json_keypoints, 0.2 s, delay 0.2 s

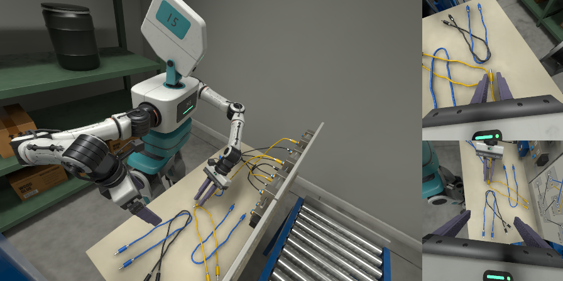R 259 -478 251, 22 35 -91, 85 -53 0, 128. L 349 -241 28, -30 -48 -83, -85 53 0, 25. Base. Camera 502 -760 764, -22 78 -59, 92 36 14
{"right": {"points": [233.3, -519.5, 360.5, 196.8, -438.7, 250.9, 322.1, -517.5, 251.0]}, "left": {"points": [385.2, -183.4, 127.3, 330.6, -229.0, 28.2, 368.3, -252.5, 28.2]}, "base": [0.0, 0.0, 0.000]}

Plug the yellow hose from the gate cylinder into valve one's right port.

{"right": {"points": [233.3, -519.4, 360.5, 196.8, -438.6, 250.9, 322.1, -517.4, 251.0]}, "left": {"points": [373.5, -176.1, 126.3, 319.0, -221.5, 27.0, 356.8, -245.1, 27.0]}, "base": [0.2, -0.1, 0.000]}
